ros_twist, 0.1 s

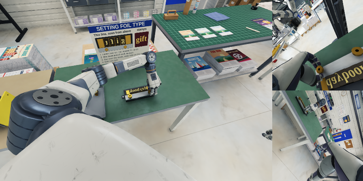R 470 -340 208, 41 -12 -91, 48 87 10, 96, tips 15 -12 123, 21 106 124, 4 106 125, -13 107 122, -28 104 102. L 514 227 51, 0 0 -100, 52 85 0, 25, tips 15 -27 124, 24 -67 125, 5 -67 125, -10 -43 56, -22 -41 51. Base. Head 37 54. Camera 110 43 649, 47 36 -81, 60 -80 0

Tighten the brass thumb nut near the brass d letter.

right_twist: {linear: {x: 0.000, y: 0.000, z: 0.000}, angular: {x: 0.00, y: 0.00, z: 0.00}}
right_gripper: {position: 0.096}
right_thumb: {thumb_x: 0.000, thumb_y: 0.000, thumb_z: 0.000}
right_index: {index_x: 0.000, index_y: 0.000, index_z: 0.000}
right_middle: {middle_x: 0.000, middle_y: 0.000, middle_z: 0.000}
right_ring: {ring_x: 0.000, ring_y: 0.000, ring_z: 0.000}
right_little: {little_x: 0.000, little_y: 0.000, little_z: 0.000}
left_twist: {linear: {x: -0.005, y: 0.005, z: 0.004}, angular: {x: 0.02, y: 0.02, z: 1.93}}
left_gripper: {position: 0.026}
left_thumb: {thumb_x: 0.000, thumb_y: 0.000, thumb_z: 0.000}
left_index: {index_x: 0.000, index_y: 0.000, index_z: 0.000}
left_middle: {middle_x: 0.000, middle_y: 0.000, middle_z: 0.000}
left_ring: {ring_x: 0.000, ring_y: 0.000, ring_z: 0.000}
left_little: {little_x: 0.000, little_y: 0.000, little_z: 0.000}
cmd_vel: {linear: {x: 0.000, y: 0.000}, angular: {z: 0.00}}
head: {pan: 0.00, tilt: 0.00}
